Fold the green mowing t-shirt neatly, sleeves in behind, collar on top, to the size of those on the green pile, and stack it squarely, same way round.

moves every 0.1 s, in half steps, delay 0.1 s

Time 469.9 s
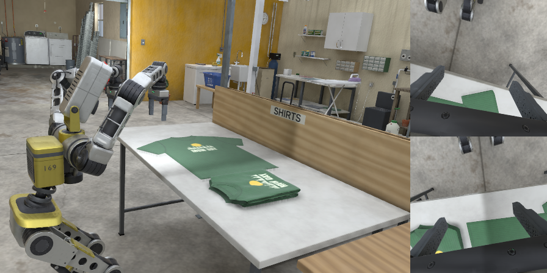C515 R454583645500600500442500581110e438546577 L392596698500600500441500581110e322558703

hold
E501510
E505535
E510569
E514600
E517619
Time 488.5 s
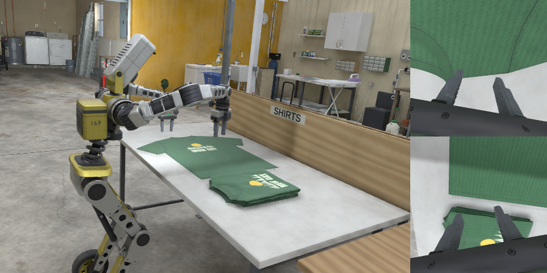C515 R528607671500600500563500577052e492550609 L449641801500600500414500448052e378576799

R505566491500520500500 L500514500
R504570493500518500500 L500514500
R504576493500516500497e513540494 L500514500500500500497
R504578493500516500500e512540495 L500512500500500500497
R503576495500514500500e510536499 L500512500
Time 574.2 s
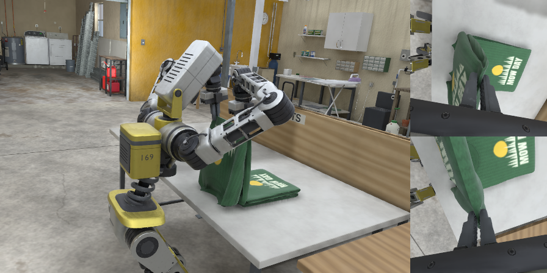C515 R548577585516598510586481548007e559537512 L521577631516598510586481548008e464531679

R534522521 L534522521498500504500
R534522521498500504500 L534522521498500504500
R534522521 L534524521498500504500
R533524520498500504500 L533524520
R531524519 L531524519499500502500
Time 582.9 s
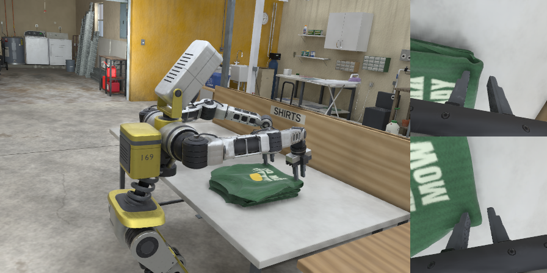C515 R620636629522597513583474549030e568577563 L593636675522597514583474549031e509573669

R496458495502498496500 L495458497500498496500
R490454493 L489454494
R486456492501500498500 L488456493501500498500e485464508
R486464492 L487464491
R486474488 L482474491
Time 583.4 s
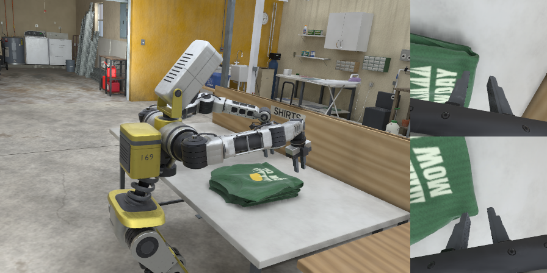C515 R619626628525596515582471550030e569571558 L591626675525596515582471550031e506566671

R483478484e506474476 L479480493
R483482482499500502500 L475482496499500502500
R484482480 L472482497
R485486474499500502500 L470484497499500502500
R485484469499500502500 L467486498
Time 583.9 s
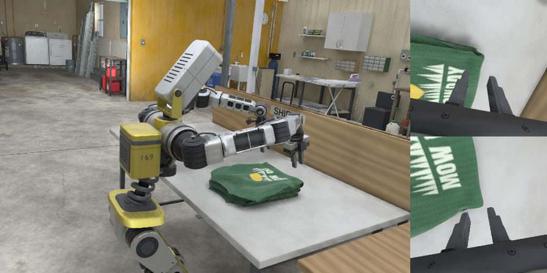C515 R615620624525596515582471550030e571565551 L585620673525596515582471550031e501560675

R482486466 L463486501499500502500
R483486464499500502500 L461486502
R483490459 L455488503499500502500
R482490457498500504500 L452490504
R480490453 L449490507498500504500
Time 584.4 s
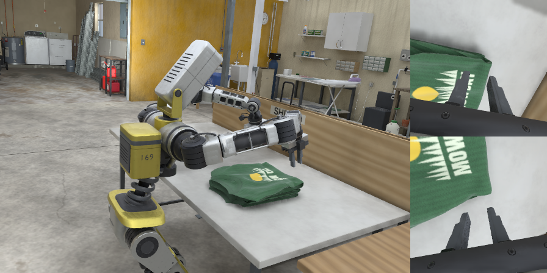C515 R610616615524596514582472550030e573561539 L575616673524596514582472550031e492556681

R479490450 L447492506
R480494448 L446494508
R482496449499500502500 L446494508
R482496452 L449496507499500502500
R483498455498500504500 L453498507
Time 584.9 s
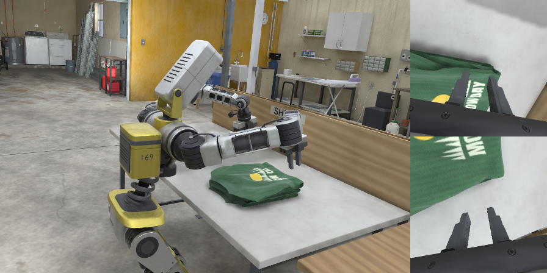C515 R605614602523596514583474550030e573559525 L561614675523596513583474550031e480554687

R487500461 L459500505
R490500468 L465500506499500502500
R492500477 L477500506
R494500486 L486500501
hold
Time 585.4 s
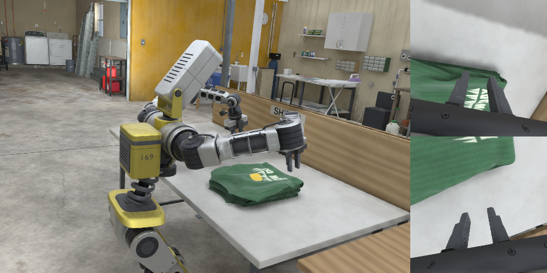C515 R602614592521597513583475550030e572559515 L551614676522597513583475550031e471554691

hold
hold
R499500497 L499500502
R497500496501502503500 L497500501500502500500
R497500494501506507500 L494500499499506497500
R496502491502508510500 L493502501499510493500
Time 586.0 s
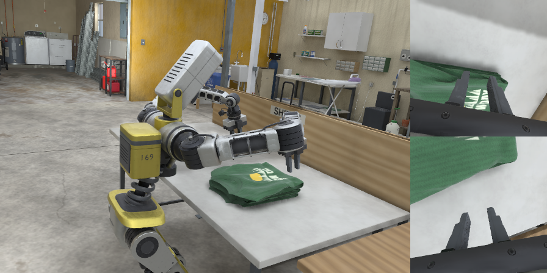C515 R601614591521597513583476550030e572559514 L550614676522597513583475550031e470554691

R495504488502510513500 L490502502498512492500
R491504486504512514503 L488504501496514491500
R491504484505514516500 L486504501497516489500
R490506481505516521500e497502485 L484506500498518487503
R490506481505518521500e499506486 L482506500497520485500
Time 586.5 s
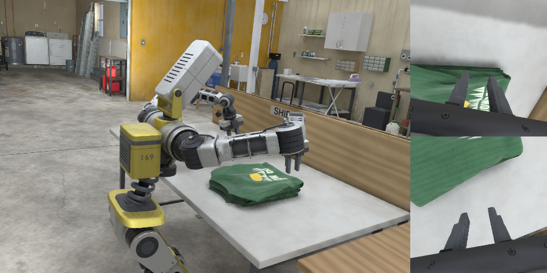C515 R599614588510598514590485540033e572560511 L547614676530595507586469540031e462557695

R489506483505520521500e499512481 L482508500497522485500
R487510482506520523500e499514481 L480508499497522485500
R487510482506520523503 L481508497496522486500
R487512482506520523500 L484508496496522486500
R486510484506520523500 L484510496495524484503
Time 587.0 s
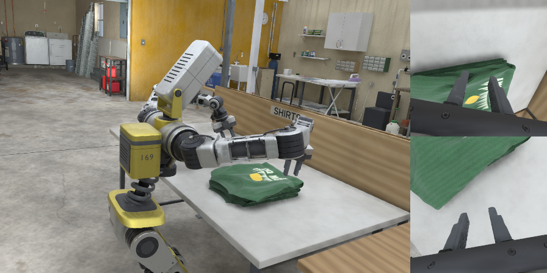C515 R596617583493598519597502523036e571563507 L543616676544590498588458524034e449564698

R486512484506520523500 L482512495495524484500
R485512485507518524500 L482512495497522485500
R487512486507520524500 L484510496497522485500
R489512487506520523503 L483512493495522484500
R486512488506520523500 L483512493495522484500
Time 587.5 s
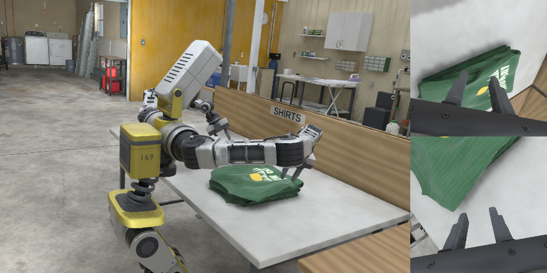C515 R593620579476593527597523506036e570568501 L538619675554583484584446508037e438572698

R486514488506520523500 L484514492496522486503
R488514489506520523500 L486514492496524486500
R489514492506520523500 L486514492497524485500
R486514492506520523500 L484514492497522485500
R487514491506520523503 L485514490497522485500
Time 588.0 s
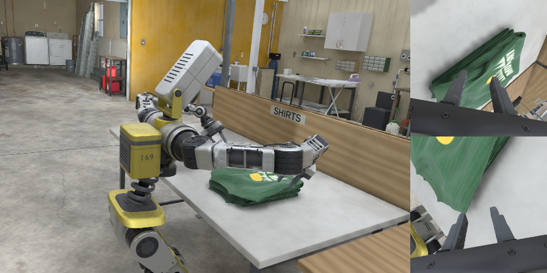C515 R589623576463585538590543490039e569572496 L534623673560574469576435493040e429577697

R486514492507520524500 L485514490495524484500
R488514493507520524500 L487516491495524484503
R487516495506518523500 L487516491497524485500
R488516496506520523500 L485514490497522485505
R488516496506520523500 L486514488497522485500
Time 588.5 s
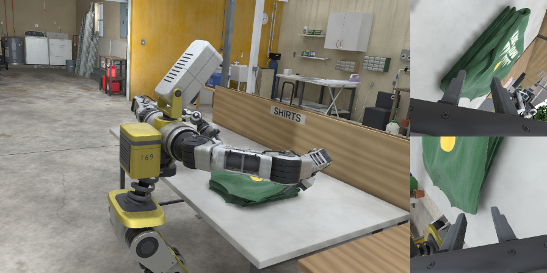C515 R585627574453573550575563478042e567577491 L530627670562563454563425481043e425581696

R487516495504518522503 L486516488497522485500
R487516495505516521500 L489520487496520486500
R488518498506518519500 L488522489498520487500
R488522498505518521500 L487522486498520487500
R488524498505516521500 L490522485496520486500
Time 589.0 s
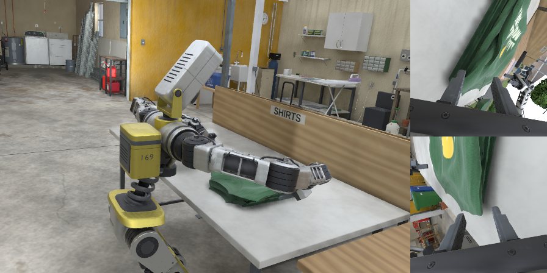C515 R582632573450561561556577470045e564582486 L527631667559554440548416473045e425582696

R489524499506516519500 L490524485496520486500
R490524502506516519500 L490524485498518487500
R488524501504516518500 L491524486498518487500
R490524502504516518500e495506493 L491524486497516489500e523500508
R490522502505514516500 L493522487498514490500e522500505
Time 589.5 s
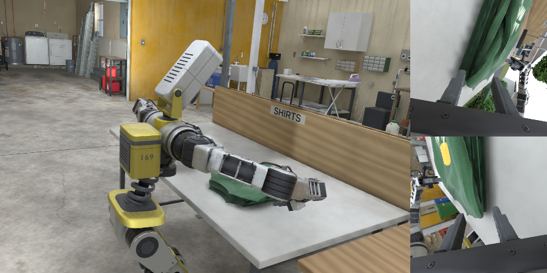C515 R579638573450549571536587467045e562586483 L524637663554545429532411468045e428584697

R493518501504512514500 L494518490498514490500
R493516501503510511500 L496516491499512493500
R495512502502506508500 L498512492498508495500
R497508501502504505500 L498508495499506497500
R497506501500504504500 L497506496499504497500
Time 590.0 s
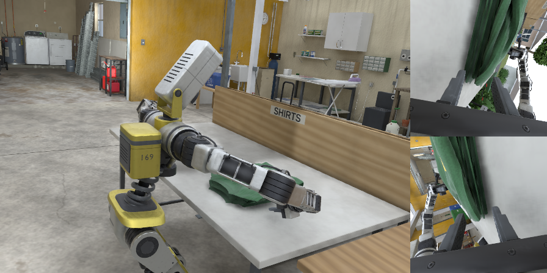C515 R577643573452540578522592467045e561588482 L523642660549539422522408467045e433585698

hold
hold
hold
R499500502
R498500504 L504500497
R495500509 L506498494
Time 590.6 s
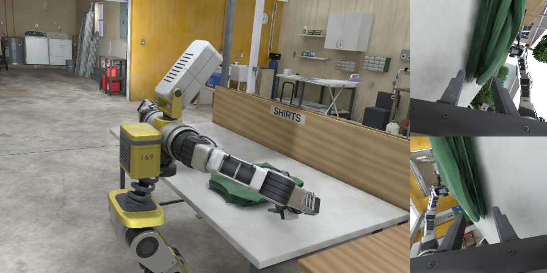C515 R577643574453539579520592466045e561588482 L522643660548539421520408467045e434585698

R493500512 L507498490
R491500518 L509498487
R489500521 L513498484
R488500523 L514498482
R487500525 L514498482
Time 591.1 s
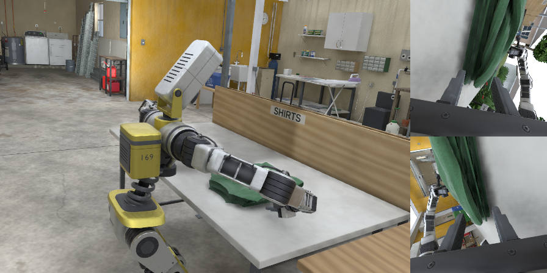C515 R575643577452539579520592466045e562589483 L525642657548539421520408467045e436585699

R487500525 L515498481
R485500524 L515496481
R486500522 L514496482
R489502521 L513498484
R491502518 L512498486
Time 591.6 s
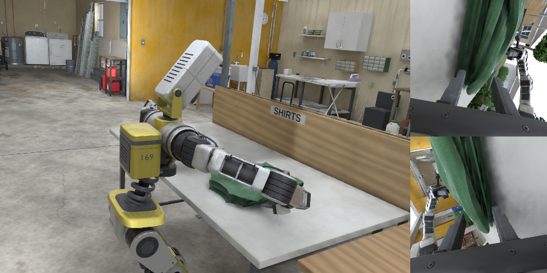C515 R571643584452539579520592466045e563589486 L528642652548539421520408467045e439586699

R492500514 L508498489
R494500511 L506498494
R496500507 L505500496
hold
hold
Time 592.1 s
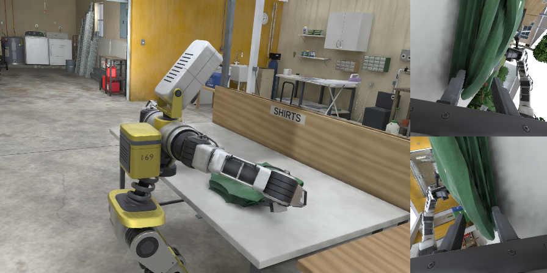C515 R569644587453539579520592466045e564590487 L531641650548539421520408467045e441586699

R500500500500500500483 L500500500500500500484
hold
hold
hold
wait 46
R500500500500500500490 L500500500500500500490
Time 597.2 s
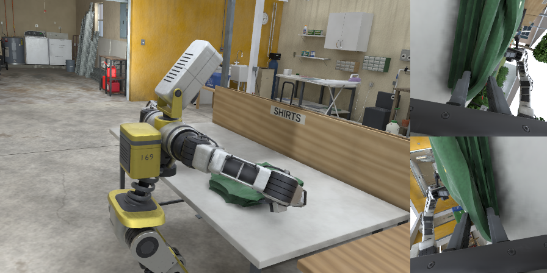C515 R569644587453539579520592466028e564590487 L531641650548539421520408467029e441586699

R500500500500500500490 L500500500500500500490
R500500500500500500497 L500500500500500500490
hold
hold
L500500500500500500496
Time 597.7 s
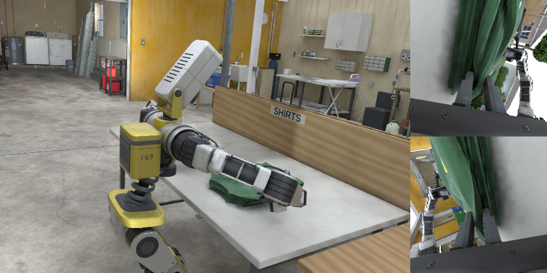C515 R569644587453539579520592466015e564590487 L531641650548539421520408467019e441586699

hold
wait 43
R500500500500500500492 L500500500500500500493
L500500500500500500493
R500500500500500500497 L500500500500500500497
hold
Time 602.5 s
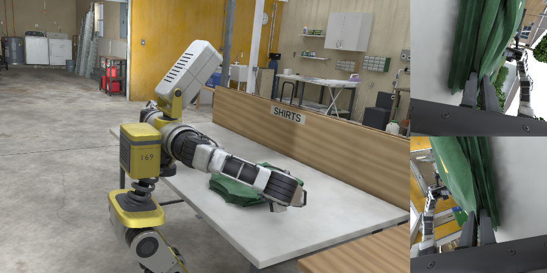C515 R569644587453539579520592466006e564590487 L531641650548539421520408467007e441586699

hold
hold
hold
R500500500500500500508
L500500500500500500507
hold
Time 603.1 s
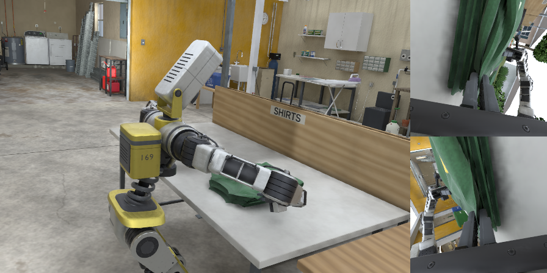C515 R569644587453539579520592466006e564590487 L531641650548539421520408467006e441586699

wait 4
R500498500 L498498499
R500496500502500501500 L498498499498500499500
R500496500504500502500 L500496500496500498500
R500494500505500503500 L502496501495500497500
R500492500505500503500 L500494500495500497500
R499490502507500504500 L500494500493500496500
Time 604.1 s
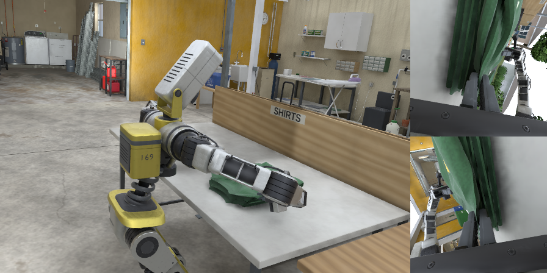C515 R569643587452537580519593469006e564590487 L531641650548536420519407469006e441586699

R499490502507500504500 L501492498493500496500
R499490502507500504500 L501492498493500496500
R499490502509500505500 L501494498491500495500
R498492504509500505500 L500494500491500495500
R498494504509500505500 L501494498492500494500
